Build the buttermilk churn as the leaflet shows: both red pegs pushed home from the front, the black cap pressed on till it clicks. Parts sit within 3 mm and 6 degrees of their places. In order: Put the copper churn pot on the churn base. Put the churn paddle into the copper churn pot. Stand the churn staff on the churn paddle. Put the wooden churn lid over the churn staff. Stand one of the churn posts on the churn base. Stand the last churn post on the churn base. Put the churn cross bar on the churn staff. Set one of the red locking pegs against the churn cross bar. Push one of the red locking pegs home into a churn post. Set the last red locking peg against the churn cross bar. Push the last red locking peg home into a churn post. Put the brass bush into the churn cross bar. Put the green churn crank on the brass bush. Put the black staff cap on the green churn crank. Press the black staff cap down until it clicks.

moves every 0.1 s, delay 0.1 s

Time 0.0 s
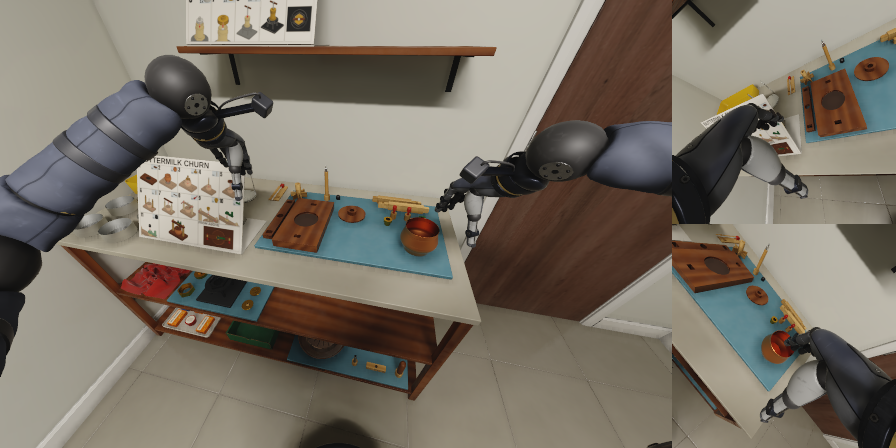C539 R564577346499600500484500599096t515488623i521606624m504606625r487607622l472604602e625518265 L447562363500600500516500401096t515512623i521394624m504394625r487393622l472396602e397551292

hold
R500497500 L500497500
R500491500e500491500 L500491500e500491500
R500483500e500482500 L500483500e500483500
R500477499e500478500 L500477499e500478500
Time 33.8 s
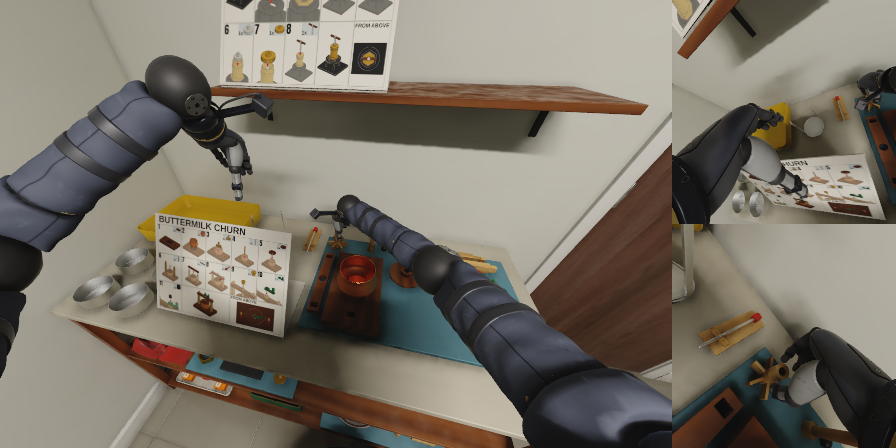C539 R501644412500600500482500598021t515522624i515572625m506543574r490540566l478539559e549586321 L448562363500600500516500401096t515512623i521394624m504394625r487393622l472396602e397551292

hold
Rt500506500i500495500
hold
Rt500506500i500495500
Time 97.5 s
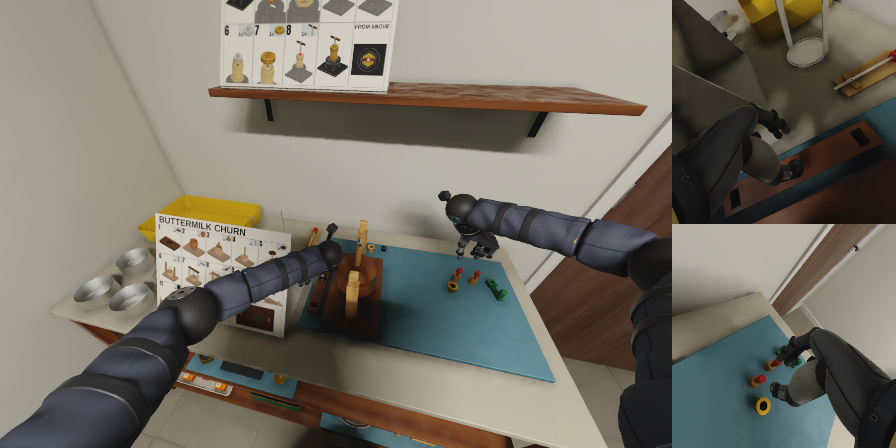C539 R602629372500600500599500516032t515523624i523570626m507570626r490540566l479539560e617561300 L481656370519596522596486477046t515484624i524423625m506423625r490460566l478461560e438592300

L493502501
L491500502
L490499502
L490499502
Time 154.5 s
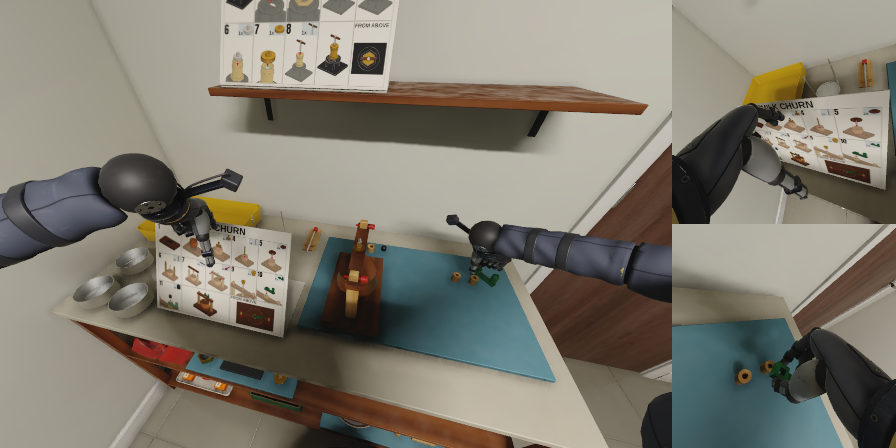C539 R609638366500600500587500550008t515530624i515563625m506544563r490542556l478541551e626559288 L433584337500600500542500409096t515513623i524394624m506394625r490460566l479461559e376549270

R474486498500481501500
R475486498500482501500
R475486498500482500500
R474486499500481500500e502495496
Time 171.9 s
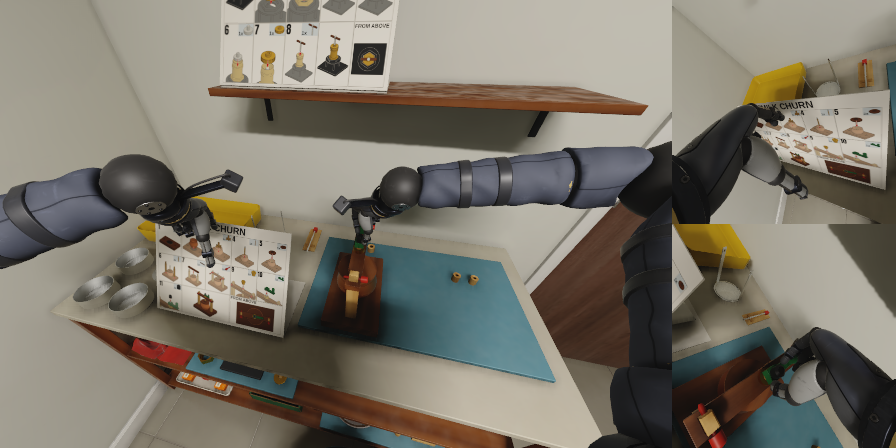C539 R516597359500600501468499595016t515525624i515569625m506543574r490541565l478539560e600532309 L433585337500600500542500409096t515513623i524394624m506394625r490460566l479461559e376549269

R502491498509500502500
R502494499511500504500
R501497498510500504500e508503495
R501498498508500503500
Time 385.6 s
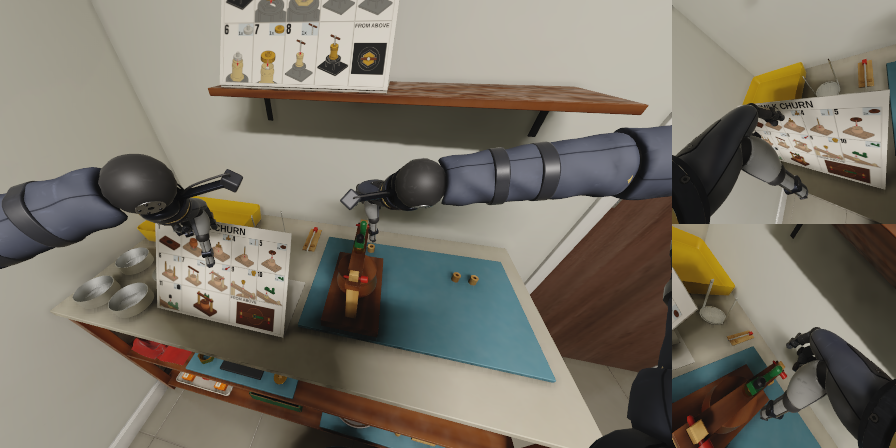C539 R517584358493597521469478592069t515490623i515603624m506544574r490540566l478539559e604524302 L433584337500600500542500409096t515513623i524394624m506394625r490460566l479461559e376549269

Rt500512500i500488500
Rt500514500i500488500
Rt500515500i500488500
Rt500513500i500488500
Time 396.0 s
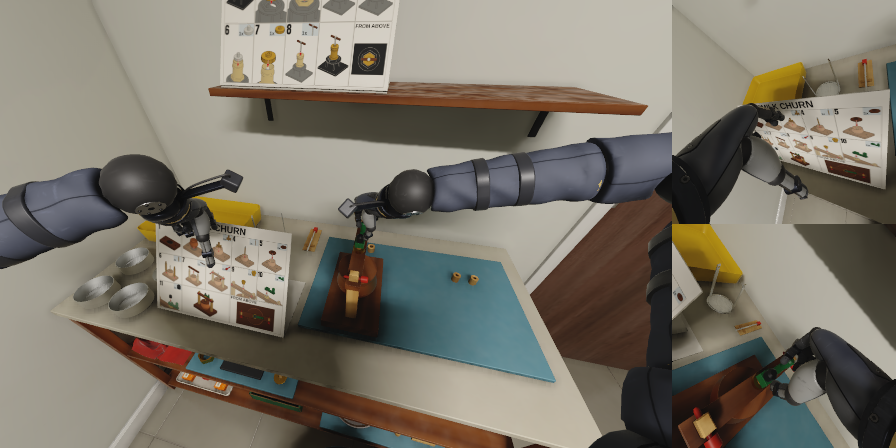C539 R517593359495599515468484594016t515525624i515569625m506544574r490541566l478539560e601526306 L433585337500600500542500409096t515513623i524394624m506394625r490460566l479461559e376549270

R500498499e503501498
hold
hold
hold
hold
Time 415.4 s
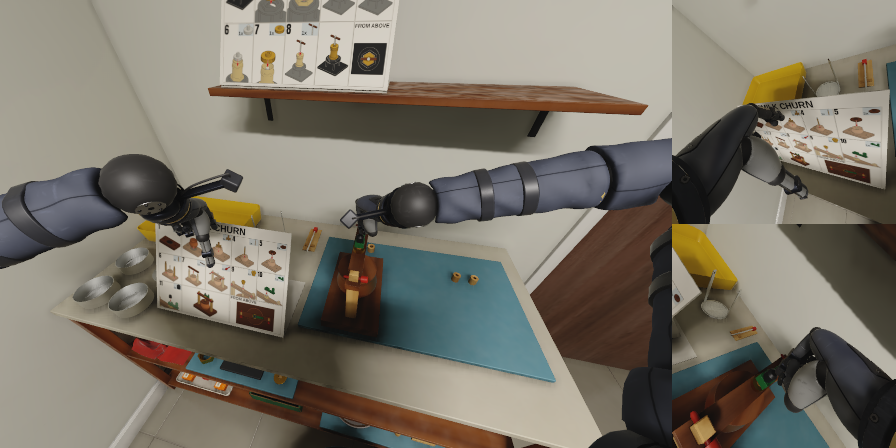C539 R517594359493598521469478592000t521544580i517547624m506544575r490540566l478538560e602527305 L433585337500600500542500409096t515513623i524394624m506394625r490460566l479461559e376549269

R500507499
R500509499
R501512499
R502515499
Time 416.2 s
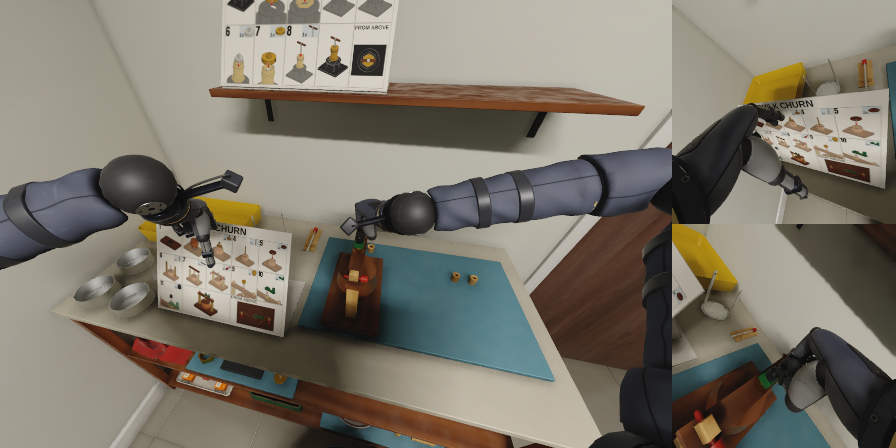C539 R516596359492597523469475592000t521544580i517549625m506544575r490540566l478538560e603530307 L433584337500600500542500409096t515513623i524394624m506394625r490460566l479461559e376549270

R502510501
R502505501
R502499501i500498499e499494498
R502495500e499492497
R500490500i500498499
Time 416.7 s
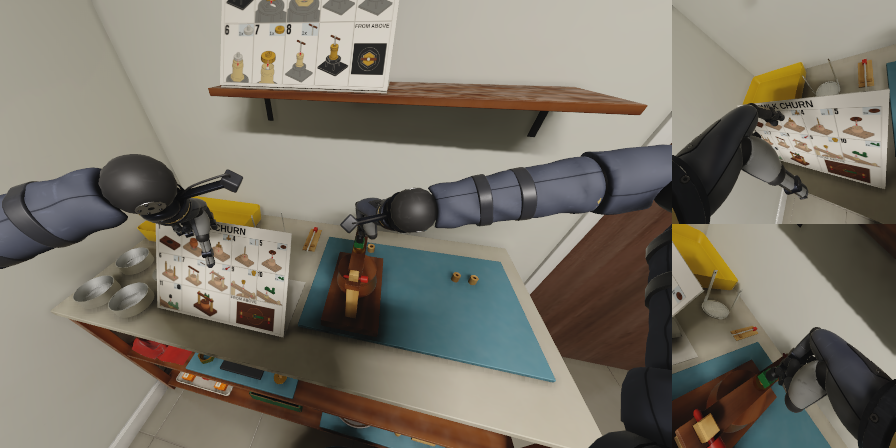C539 R517595359493597522469477592000t521544580i517548625m506544575r490540566l478538560e603528306 L433584337500600500542500409096t515513623i524394624m506394625r490460566l479461559e376549270

R500487500i500501500
R500492499i500501501
hold
hold
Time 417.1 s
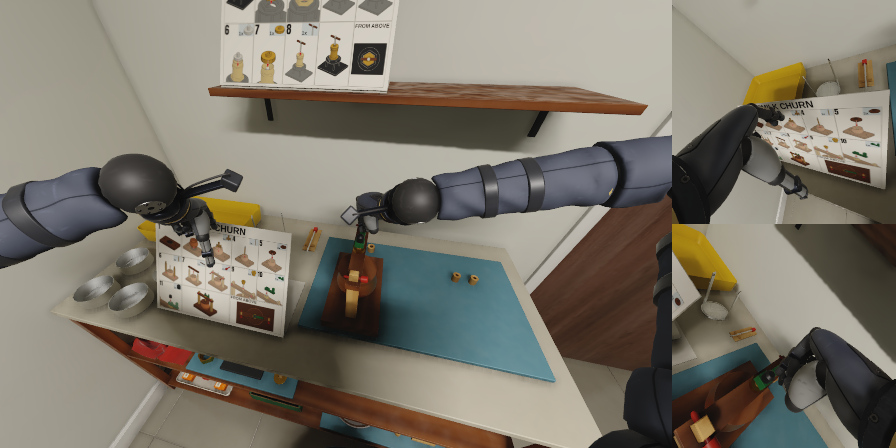C539 R517592358493598521469478592000t521544580i517547624m506544575r490540566l478538560e603526304 L433584337500600500542500409096t515513623i524394624m506394625r490460566l479461559e376549270

hold
R500491500
R500483500
R500482500
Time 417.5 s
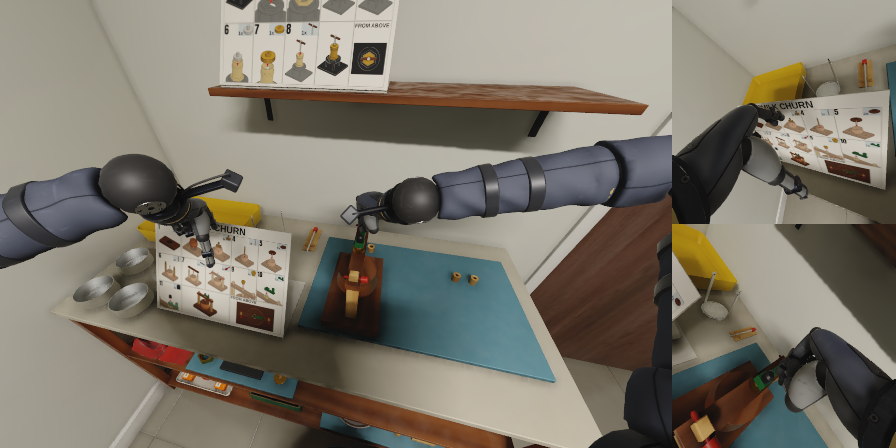C539 R517591358493598521469478593000t521544580i517548625m506544575r490540566l478538560e603525304 L433585337500600500542500409096t515513623i524394624m506394625r490460566l479461559e376549269

R500486500
R500491500
hold
hold
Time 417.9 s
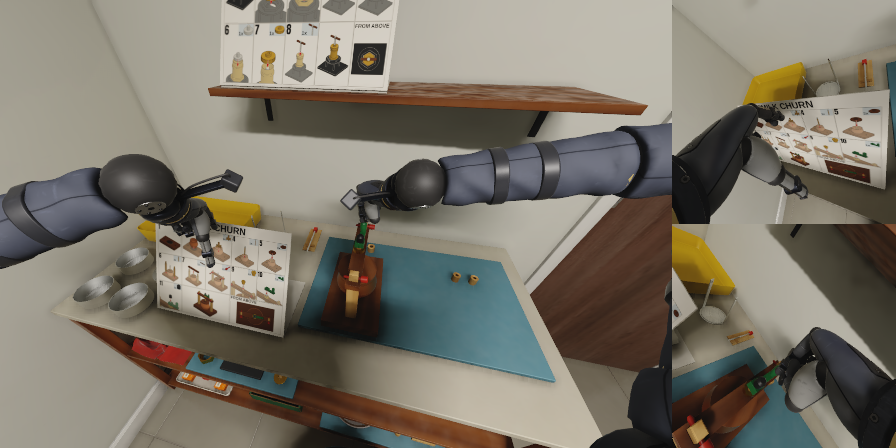C539 R517584358493598521469478592000t521544580i517548625m506544575r490540566l478538559e603523302 L433585337500600500542500409096t515513623i524394624m506394625r490460566l479461559e376549270

hold
Rt500500502i499503501
Rt499498518i498517504
Rt496481539i497537504
Rt495458540i498547499
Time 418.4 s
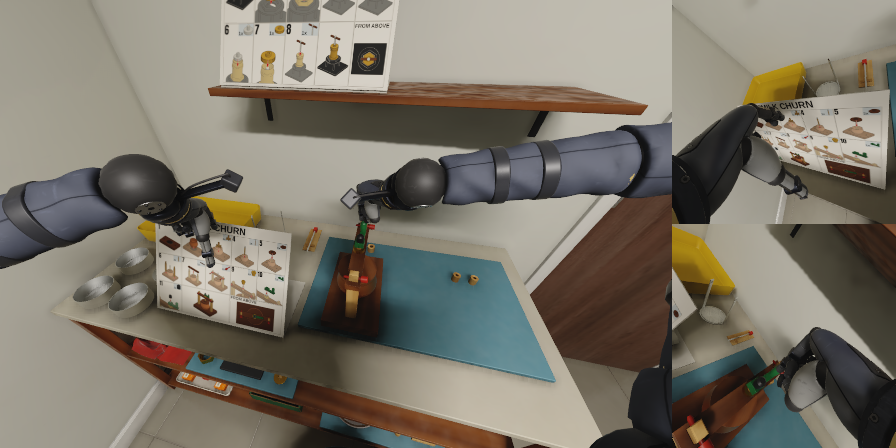C539 R517584358493598521469478592000t520544591i516558627m506544575r490540566l478538559e603523302 L433585337500600500542500409096t515513623i524394624m506394625r490460566l479461559e376549270

Rt496448523i500540495
Rt498463506
Rt499482499l501501500
Rt499493499
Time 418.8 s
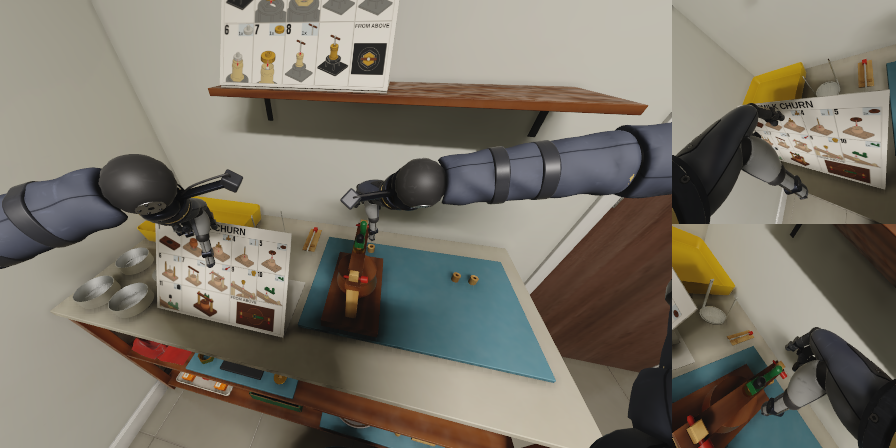C539 R517584358493598521469478592065t516492624i515600625m506544575r490540566l478538559e603523302 L433585337500600500542500409096t515513623i524394624m506394625r490460566l479461559e376549270

hold
Rt500503501i500498500
Rt500512501i500489500
Rt500516501
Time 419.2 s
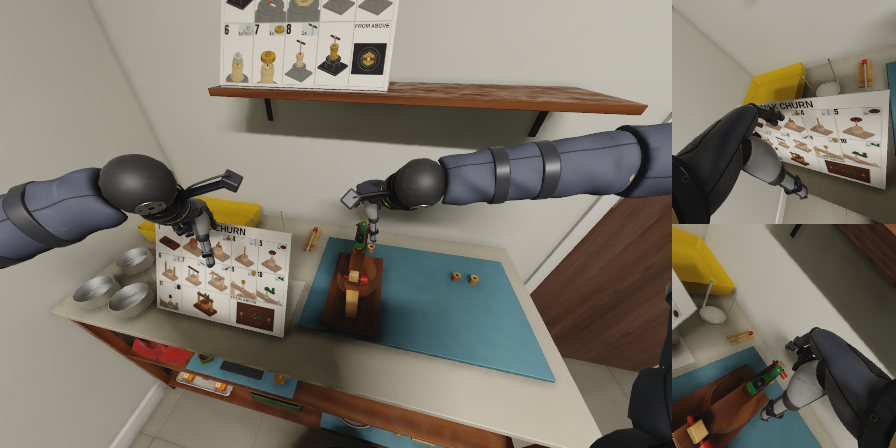C539 R517584358493598521469478592065t515490624i515598626m506544575r490540566l479539559e603523302 L433585337500600500542500409096t515513623i524394624m506394625r490460566l479461559e376549269

hold
Rt500510499i500492499
Rt500512500i500488500
Rt500513500i500487500
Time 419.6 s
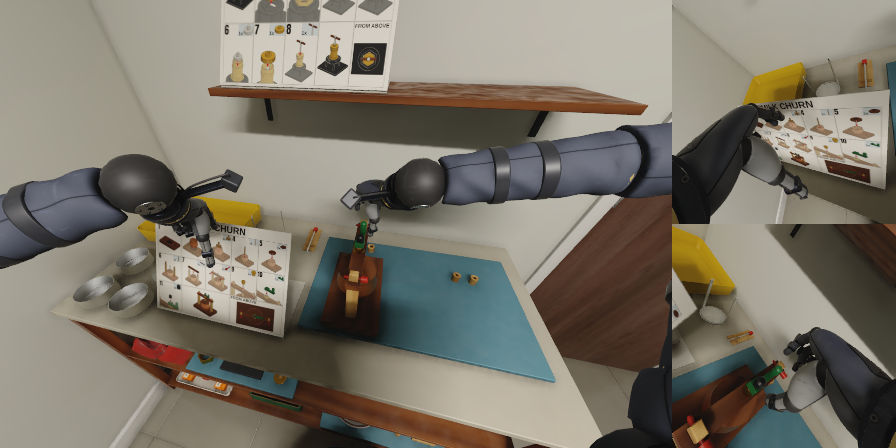C539 R517584358493598521469478592042t515507624i515586625m506544575r490540566l479539559e603523302 L433585337500600500542500409096t515513623i524394624m506394625r490460566l479461559e376549270

Rt500512500i500488500
Rt500509500i500490500
Rt500507500i500495500
Rt500502500i500497500
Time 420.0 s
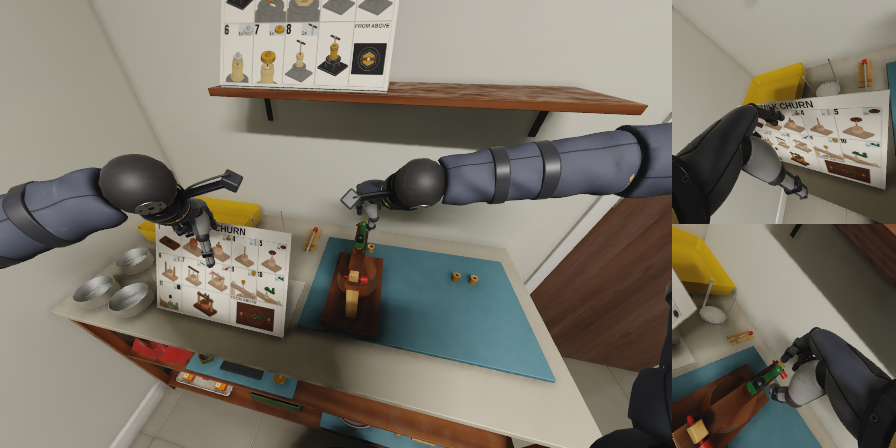C539 R517584358493598521469478592022t515520624i515572625m506544574r490540566l479539559e603523302 L433585337500600500542500409096t515513623i524394624m506394625r490460566l479461559e376549270

Rt500499500i499500500
Rt500504499i500493499m500500499r500500499
Rt500502500i500499500m501500500r499500500
Rt501506499i501494499m500500499r500500499
Rt500500501i500502500m500500501r500500501
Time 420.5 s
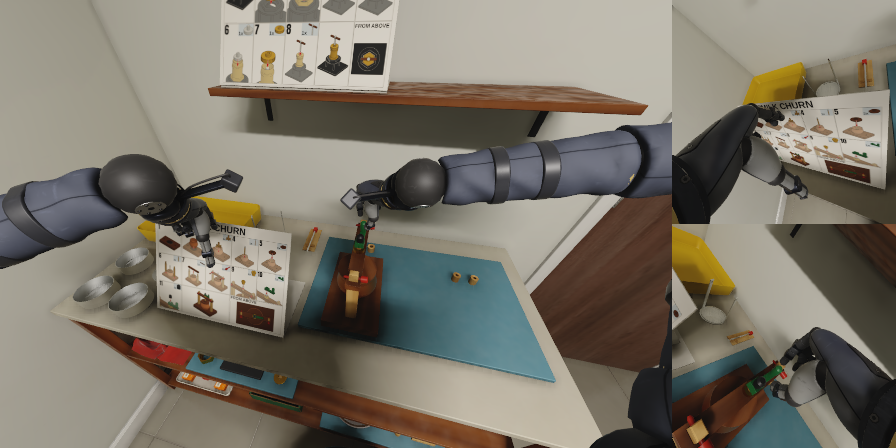C539 R517584358493598521469478592015t515525624i515567625m506543574r490540566l479539559e603523302 L433585337500600500542500409096t515513623i524394624m506394625r490460566l479461559e376549270

Rr500500501
Rr500500501
Rt500499500r500500499
Rr500500499
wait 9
R500501501499500500500
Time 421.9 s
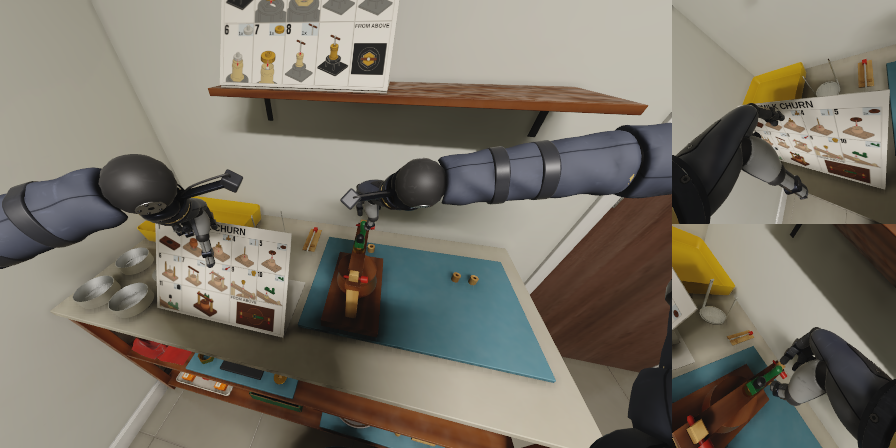C539 R517584358493598521469478592016t515525625i515569625m506543575r490540566l479539559e603523302 L433585337500600500542500409096t515513623i524394624m506394625r490460566l479461559e376549270

R500502501497500499500
R500503501496500499500e495495501
R499502501497500499500
R499502501497500499500
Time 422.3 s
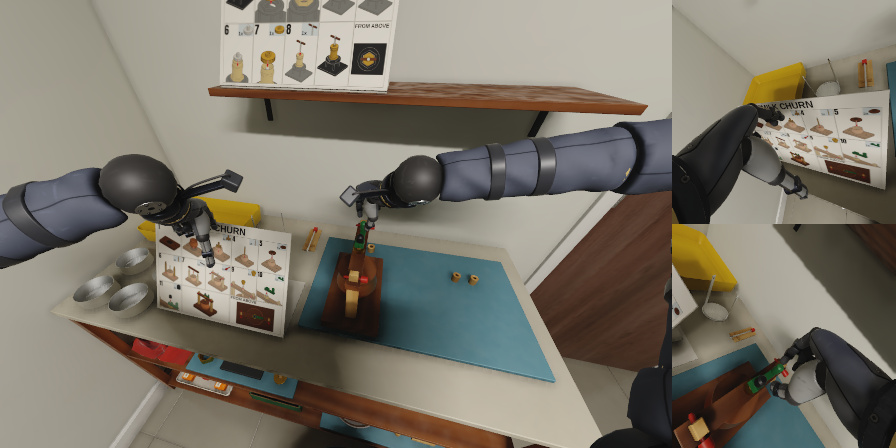C539 R517585359494598517469482593016t515525625i515569625m506543575r490540566l479539559e602522302 L433585337500600500542500409096t515513623i524394624m506394625r490460566l479461559e376549269

R500503501496500499500
R500503501496500499500
R499502501497500499500
R499502501497500498500
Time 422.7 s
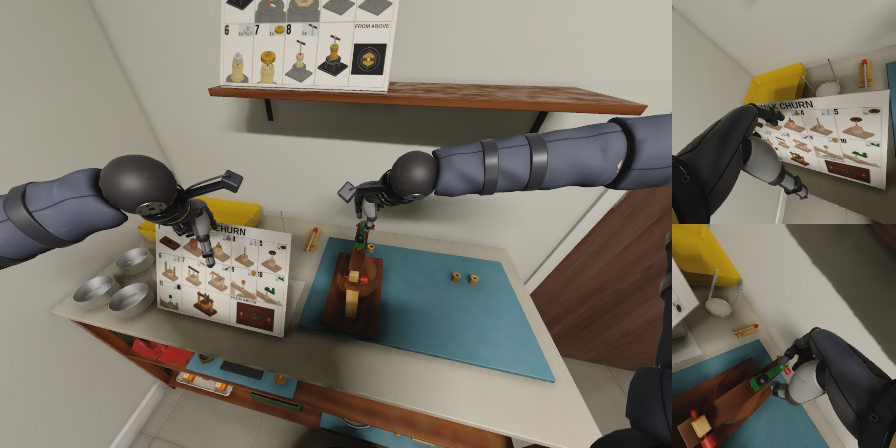C539 R516586359496599512469488594016t515525625i515569625m506543575r490540566l479539559e601522303 L433585337500600500542500409096t515513623i524394624m506394625r490460566l479461559e376549269

R499503501496500498500
R500503501496500499500
R500502501497500499500
R500502501497500499500
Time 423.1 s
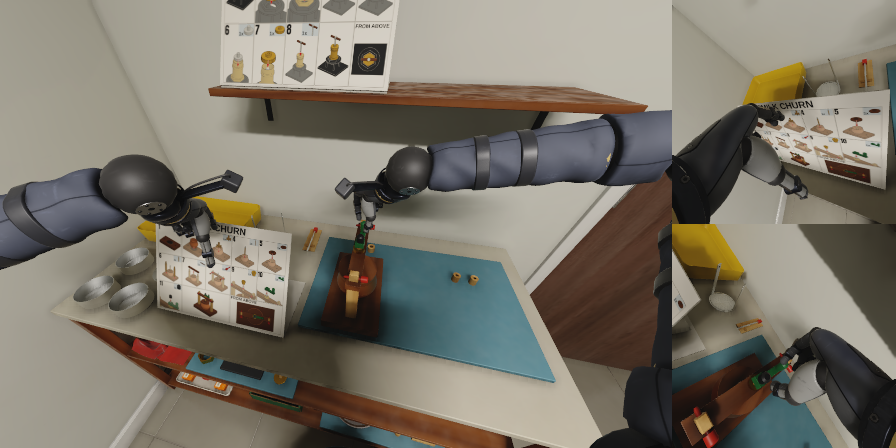C539 R516587359498600506468493595016t515525625i515569625m506543575r490540566l479539559e599521304 L433585337500600500542500409096t515513623i524394624m506394625r490460566l479461559e376549270

R500503501496500499500
R499504501496500499500
R499504501497500499500
R500508501
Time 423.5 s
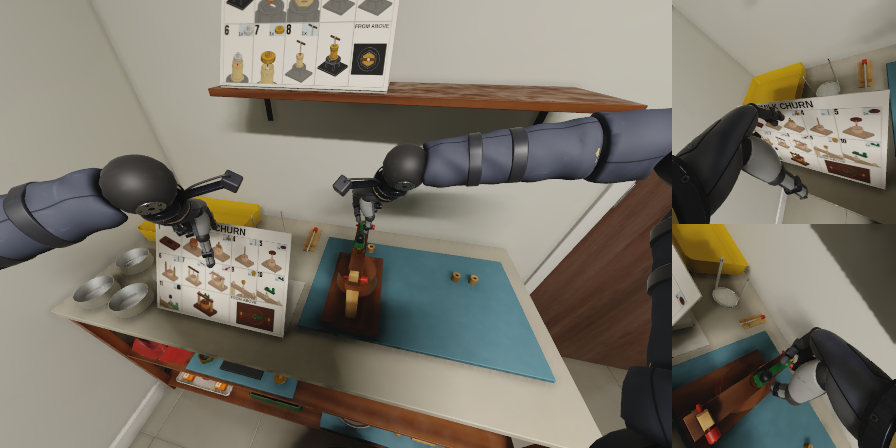C539 R516589360500600501468499595016t515525625i515569625m506543575r490540566l479539559e597521305 L433585337500600500542500409096t515513623i524394624m506394625r490460566l479461559e376549270

R500512500
R500514500
R500515500e497503503
R500515500
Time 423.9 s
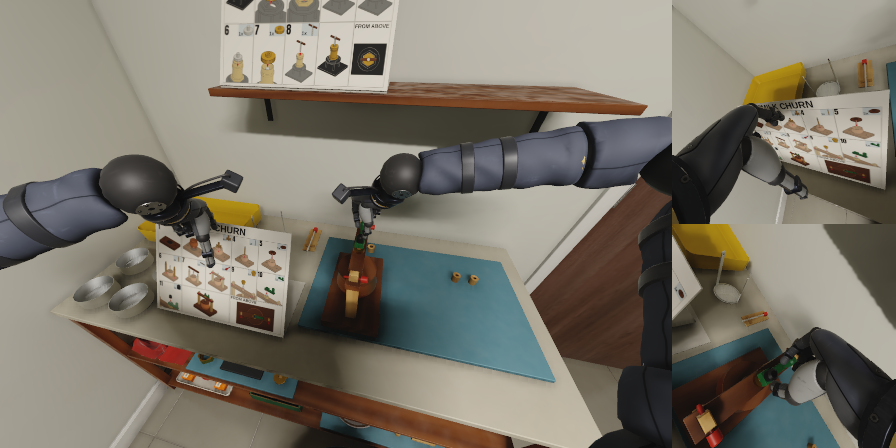C539 R516593360500600500468500595016t515525625i515569625m506543575r490540566l479539559e597523307 L433585337500600500542500409096t515513623i524394624m506394625r490460566l479461559e376549270

R500513499
R500508499
R501503500
hold
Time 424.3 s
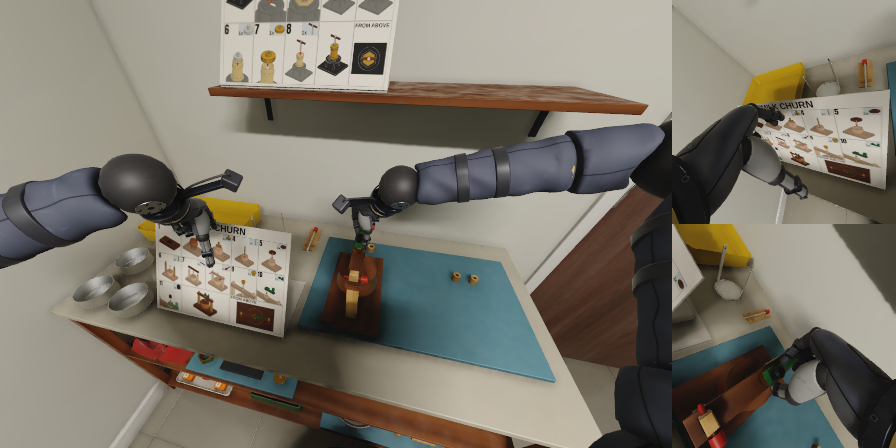C539 R516599360500600500468500595016t515525625i515569625m506543575r490540566l479539559e596525308 L433584337500600500542500409096t515513623i524394624m506394625r490460566l479461559e376549269

hold
Rt500504500i499498501
Rt500506500i499497501
Rt500506500i500495500
Rt500505500i501492500
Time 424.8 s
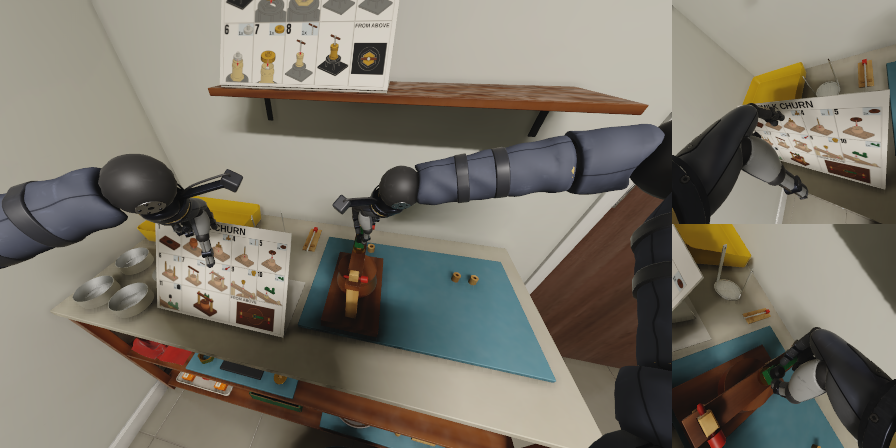C539 R516599360500600500468500595011t515529625i515567626m506543575r490540566l479539559e596525308 L433584337500600500542500409096t515513623i524394624m506394625r490460566l479461559e376549270

Rt500505500i501493500
Rt500503500
Rt501507498i501493498m500500499
Rt501513495i502487495m500500497r500500497l500500497
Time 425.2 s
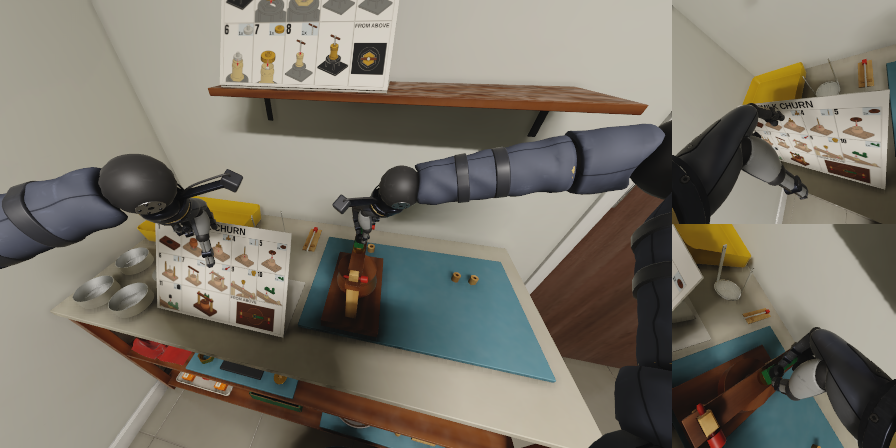C539 R516599360500600500468500595007t515531625i515562627m506543575r490540566l479539559e596525308 L433584337500600500542500409096t515513623i524394624m506394625r490460566l479461559e376549270

Rt502518493i503483493
Rm500500497r500500497
Rt502518494i503484494m500500497r500500497l501501498
Rm500500497r500500497l501501498
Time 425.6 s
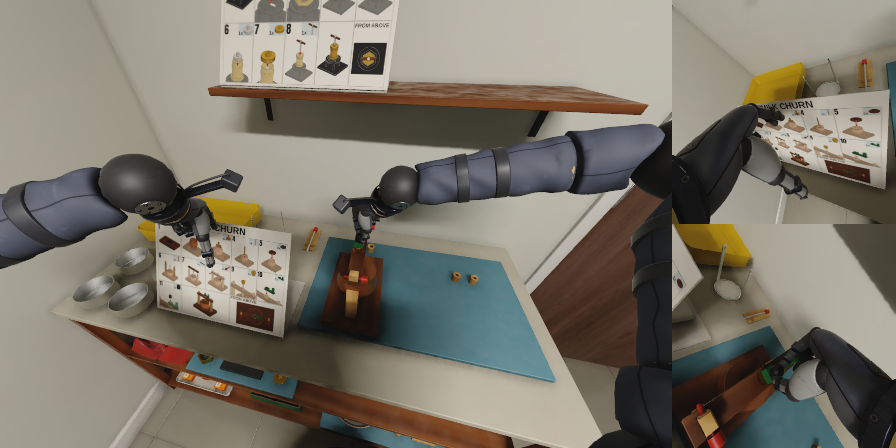C539 R516599360500600500468500595004t515533624i516560625m506544571r490540563l479540557e596525308 L433584337500600500542500409096t515513623i524394624m506394625r490460566l479461559e376549270

R500499500t501512497i501488496m500500497r500500497l501501498
Rt501508498i500493498m500500497r500500497l500500498
Rm500500497l500500498
Rm500500497r500501498l500500498
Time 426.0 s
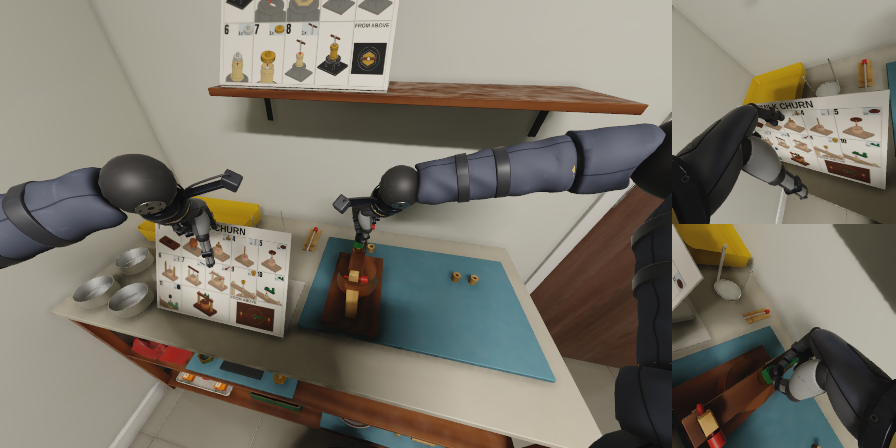C539 R516598360500600500468500595005t515532624i516561625m507544567r490540559l479540554e596525308 L433584337500600500542500409096t515513623i524394624m506394625r490460566l479461559e376549270

Rm500500497l500501498
hold
R500500500499500500500m500501499r499501499
hold
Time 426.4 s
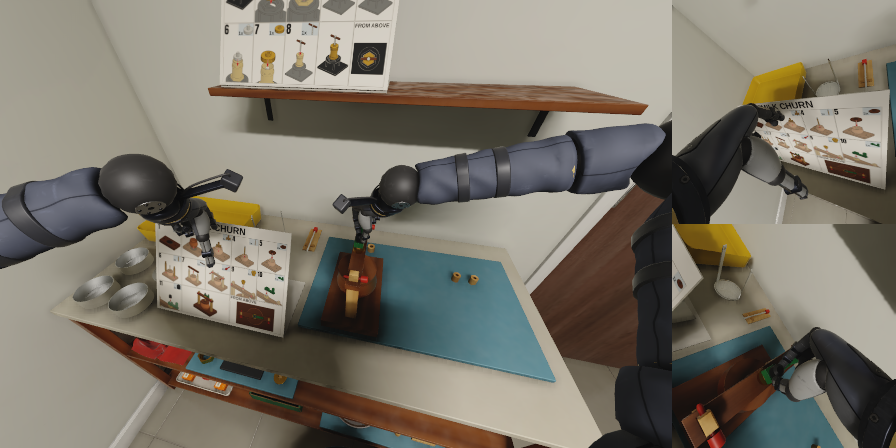C539 R516598360500600500468500595005t515532624i516561625m507544564r490541558l478541552e596525308 L433584337500600500542500409096t515513623i524394624m506394625r490460566l479461559e376549270

R500501500499500501500
R500501500499500501500
R501501500
R501500500499500500500
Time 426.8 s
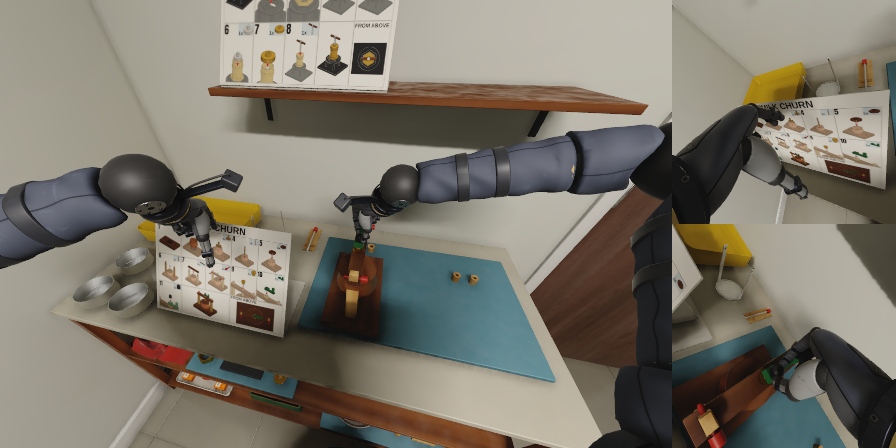C539 R516599360499600498468501595005t515532624i516561626m507545564r490542557l478541551e596525308 L433584337500600500542500409096t515513623i524394624m506394625r490460566l479461559e376549270

R501501500498500501500
hold
R501501500499500501500
hold
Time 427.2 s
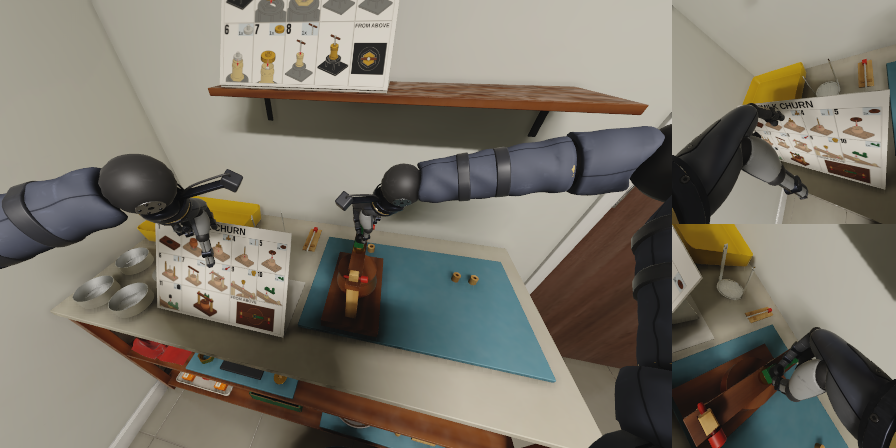C539 R517599360498600497468503595005t515532624i516561626m507545564r490541557l478541551e597526308 L433584337500600500542500409096t515513623i524394624m506394625r490460566l479461559e376549270

R500500499499500500500
hold
R500500500
hold
Rt501507498i500494498r500501500
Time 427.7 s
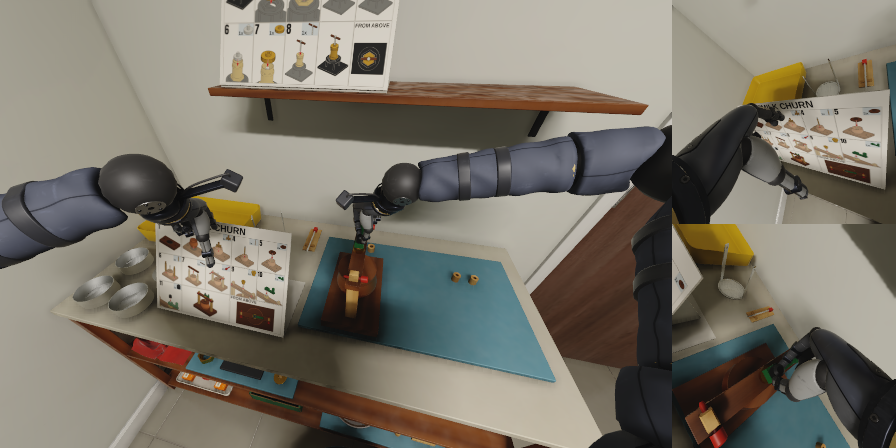C539 R517599359498600495468504595005t515532624i516561626m507545564r490542557l478541551e597526308 L433584337500600500542500409096t515513623i524394624m506394625r490460566l479461559e376549270

Rt500503499i500498499
Rt500499500i500501500r500499500
Rt500498500i500502500r500499500
Rt500497500i500503500
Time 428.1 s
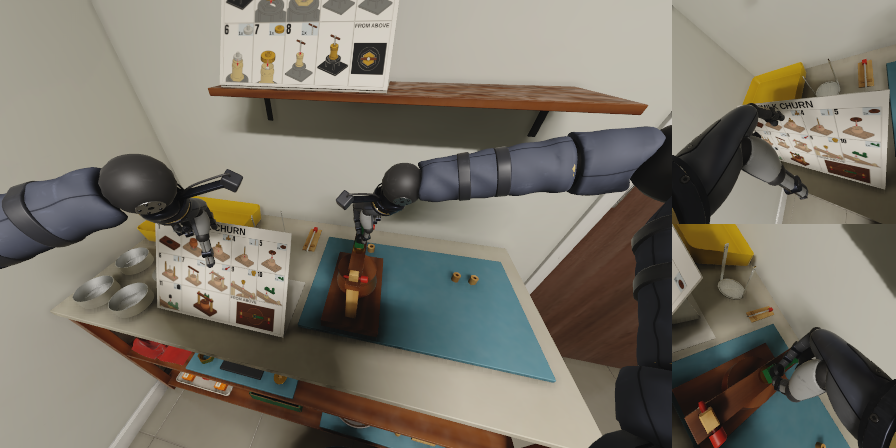C539 R517599360498600495468504595006t515532624i515562625m507545564r490542557l478541551e597526308 L433584337500600500542500409096t515513623i524394624m506394625r490460566l479461559e376549270

Rt500496500i500504500
Rt500495500i500505500m500498503r500500503l500499503
R500500500t500496500m500498504r500499504
Rm500500506l501497504
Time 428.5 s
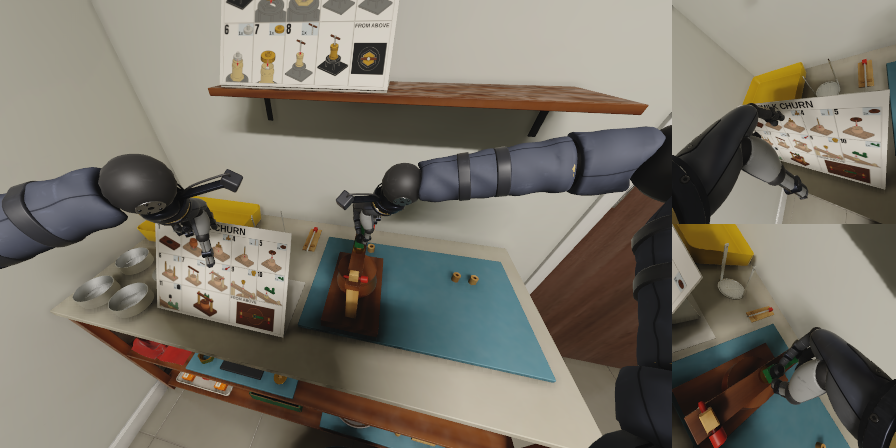C539 R517599360498600495468504595013t515527624i515567625m507544565r490541558l478541552e597526308 L433584337500600500542500409096t515513623i524394624m506394625r490460566l479461559e376549269

Rm500500506r500500505l501499505
Rm500500503r500500504
Rm500500502r500501503
Rm499500502r500500502l500500502
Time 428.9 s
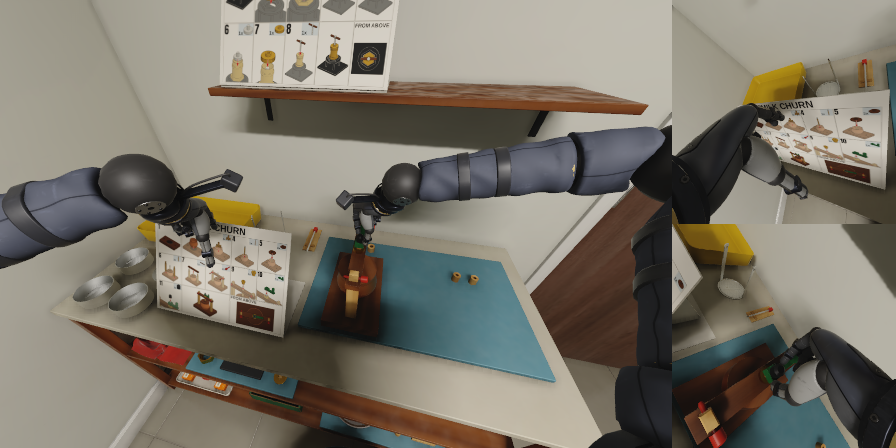C539 R517599360498600495468504595015t515525624i515569625m507543571r490540563l479539557e597526308 L433584337500600500542500409096t515513623i524394624m506394625r490460566l479461559e376549270

hold
R500499500m500500502
R500492500
R500484500501500500500m500501501
R501485498505500501500
